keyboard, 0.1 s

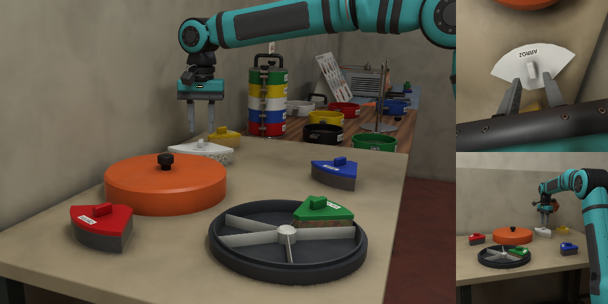R -65 265 1140, 0 100 0, -100 0 8, 36. Camera 354, 0 28 96, 100 -1 0

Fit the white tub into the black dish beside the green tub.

> f7 s2
